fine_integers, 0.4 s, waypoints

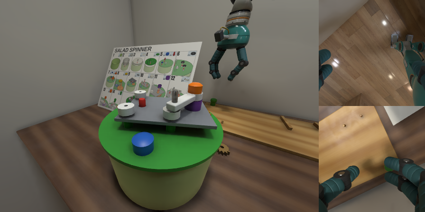R 505 -378 160, 0 2 -100, 98 22 0, 34, tips 0 -26 145, 12 25 146, -12 25 146. L 233 419 302, 1 0 -100, -1 -100 0, 112, tips 0 65 146, 12 -64 147, -12 -64 147. Base. Head -18 24. Camera 196 -29 216, 87 -28 -41, -31 -95 0
50504,-37821,15972,-19526,-24439,-211,3401,0,-2609,14533,1151,2490,14641,-1152,2514,14634,23309,41912,30210,-31371,129,-230,11240,0,6548,14580,1152,-6392,14695,-1151,-6411,14678,0,0,0,-3158,4208

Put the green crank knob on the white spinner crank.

56231,-42047,8510,-23117,-21198,-230,3395,0,-2610,14509,1152,2542,14635,-1151,2524,14628,23320,41921,30192,-31375,127,-219,11241,0,6639,14597,1151,-6432,14710,-1152,-6451,14692,-5,5,-2,-3148,4208
